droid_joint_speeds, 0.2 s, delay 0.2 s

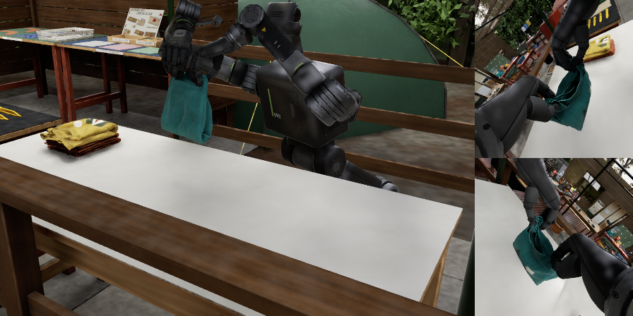R joints 129 39 -71 103 96 -74 28, 500 -53 307, 15 15 -98, 70 68 21, 0, tips 11 49 120, 17 58 125, 3 61 127, -12 53 122, -27 55 109. L joints 121 36 -58 106 85 -86 38, 499 62 307, 17 -12 -98, -79 57 -21, 2, tips 13 -43 122, 18 -60 125, 4 -60 125, -13 -54 122, -27 -55 109. Torso joints 130. Base. Camera 1222 1198 600, -56 -75 -36, -80 59 1

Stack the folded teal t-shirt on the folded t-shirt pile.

[-0.01, 0.01, 0.00, 0.00, 0.00, 0.00, -0.01, 1.00, 0.000, 0.000, 0.000, 0.000, 0.000, 0.000, 0.000, 0.000, 0.000, 0.000, 0.000, 0.000, 0.000, 0.000, 0.000, 0.00, -0.01, 0.00, -0.01, 0.00, 0.00, 0.00, 1.00, 0.000, 0.000, 0.000, 0.000, 0.000, 0.000, 0.000, 0.000, 0.000, 0.000, 0.000, 0.000, 0.000, 0.000, 0.000, 0.000, 0.005, -0.055, 0.03]
